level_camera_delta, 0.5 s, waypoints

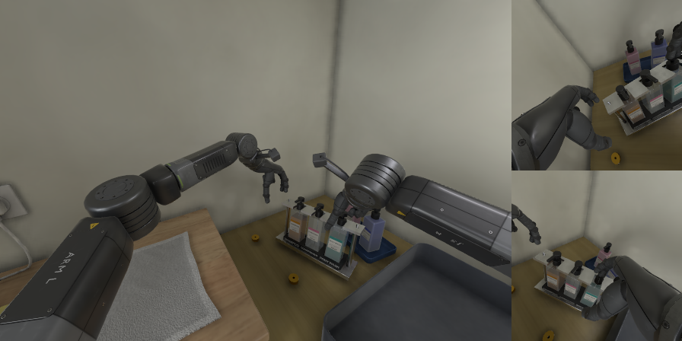R 191 335 429, -27 93 24, 64 -1 77, 74, tips 15 2 125, 24 92 126, 9 90 125, -10 40 66, -21 39 60. L 45 340 575, 7 99 -8, -68 0 -73, 75, tips 15 -2 125, 24 -91 126, 6 -92 126, -10 -40 66, -22 -39 59. Base. Head 25 14. Camera 1293, -3 40 92, 100 7 0

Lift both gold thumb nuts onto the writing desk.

R500505489497506499503t500500500i500500500m482505499r500500500l500500500 L501500500500500500501t500501500i500500500m500500500r500500500l501500500 B500500500 E499500
